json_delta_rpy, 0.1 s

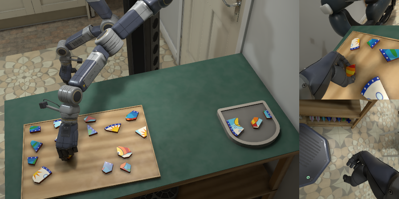R 171 -295 544, -56 0 -83, 83 0 -56, 32, tips 15 23 124, 21 70 125, 4 70 125, -12 70 122, -28 73 109. L 750 157 843, 0 0 -100, -94 -35 0, 20, tips 15 -23 124, 15 -71 125, 6 -44 68, -10 -40 61, -21 -40 55. Base. Camera 1272 820 1984, -59 -33 -74, -48 88 -2

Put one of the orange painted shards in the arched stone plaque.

{"left": {"position": {"x": 0.8, "y": 0.4, "z": 4.0}, "grip": 0.05}}
